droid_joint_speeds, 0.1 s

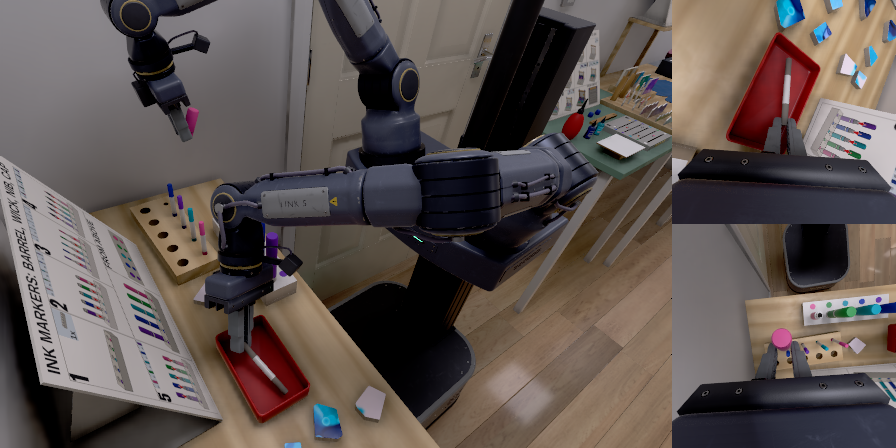R joints -5 37 -17 71 -11 85 -2, 504 -306 220, -24 1 -97, 7 100 0, 19. L joints -4 75 36 73 -89 81 0, 587 58 44, 26 41 -87, 87 29 40, 8. Torso joints 530. Base. Camera 760 401 631, -54 -54 -65, -77 62 12

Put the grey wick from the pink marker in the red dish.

[0.00, 0.00, 0.00, -0.01, 0.00, 0.01, 0.00, 1.00, 0.01, 0.01, 0.03, 0.00, -0.02, 0.03, 0.00, 0.80, -0.003, 0.000, 0.000, 0.00]
